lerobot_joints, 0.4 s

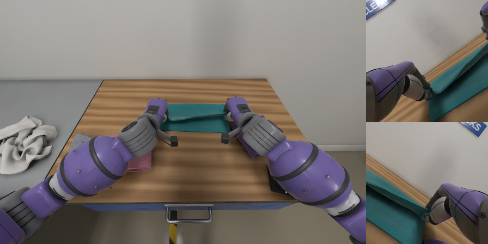R joints 46 41 -34 121 -4 -58 52, 559 -164 848, 49 4 -87, 87 4 49, 0, tips 14 39 125, 18 53 126, 4 52 126, -12 47 121. L joints 57 33 -52 119 -10 -67 59, 552 68 847, 48 -6 -88, -87 9 -48, 0, tips 14 -40 125, 21 -52 126, 5 -49 124, -13 -47 121. Torso joints 380. Base. Head 0 50. Camera 179 0 1254, 64 0 -77, 0 -100 0
{"right_j1.pos": 45.9, "right_j2.pos": 40.6, "right_j3.pos": -34.3, "right_j4.pos": 121.2, "right_j5.pos": -3.7, "right_j6.pos": -58.0, "right_j7.pos": 52.1, "right_grip.pos": 0, "right_thumb_x.pos": 14.1, "right_thumb_y.pos": 39.2, "right_thumb_z.pos": 124.9, "right_index_x.pos": 17.7, "right_index_y.pos": 52.7, "right_index_z.pos": 125.7, "right_middle_x.pos": 4.1, "right_middle_y.pos": 51.9, "right_middle_z.pos": 125.8, "right_ring_x.pos": -12.4, "right_ring_y.pos": 47.0, "right_ring_z.pos": 121.4, "left_j1.pos": 57.4, "left_j2.pos": 32.8, "left_j3.pos": -51.7, "left_j4.pos": 119.5, "left_j5.pos": -10.5, "left_j6.pos": -67.4, "left_j7.pos": 58.6, "left_grip.pos": 0, "left_thumb_x.pos": 14.2, "left_thumb_y.pos": -40.5, "left_thumb_z.pos": 125.2, "left_index_x.pos": 20.8, "left_index_y.pos": -51.8, "left_index_z.pos": 126.1, "left_middle_x.pos": 4.7, "left_middle_y.pos": -48.9, "left_middle_z.pos": 124.3, "left_ring_x.pos": -12.7, "left_ring_y.pos": -47.3, "left_ring_z.pos": 121.1, "t1.pos": 379.7, "forward.pos": 0.0, "left.pos": 0.0, "turn_left.pos": 0.0, "pan.pos": -0.1, "tilt.pos": 49.9}

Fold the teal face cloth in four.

{"right_j1.pos": 39.7, "right_j2.pos": 41.0, "right_j3.pos": -33.7, "right_j4.pos": 123.2, "right_j5.pos": -9.4, "right_j6.pos": -55.5, "right_j7.pos": 54.7, "right_grip.pos": 0, "right_thumb_x.pos": 18.3, "right_thumb_y.pos": 67.2, "right_thumb_z.pos": 111.5, "right_index_x.pos": 19.6, "right_index_y.pos": 35.0, "right_index_z.pos": 118.1, "right_middle_x.pos": 4.7, "right_middle_y.pos": 43.3, "right_middle_z.pos": 121.1, "right_ring_x.pos": -12.3, "right_ring_y.pos": 46.8, "right_ring_z.pos": 121.2, "left_j1.pos": 52.9, "left_j2.pos": 33.3, "left_j3.pos": -53.9, "left_j4.pos": 121.9, "left_j5.pos": -17.7, "left_j6.pos": -68.8, "left_j7.pos": 62.1, "left_grip.pos": 0, "left_thumb_x.pos": 18.2, "left_thumb_y.pos": -69.6, "left_thumb_z.pos": 111.6, "left_index_x.pos": 19.3, "left_index_y.pos": -32.4, "left_index_z.pos": 117.2, "left_middle_x.pos": 4.9, "left_middle_y.pos": -42.8, "left_middle_z.pos": 121.1, "left_ring_x.pos": -12.7, "left_ring_y.pos": -47.7, "left_ring_z.pos": 121.1, "t1.pos": 379.9, "forward.pos": 0.0, "left.pos": 0.0, "turn_left.pos": 0.0, "pan.pos": -0.1, "tilt.pos": 49.8}
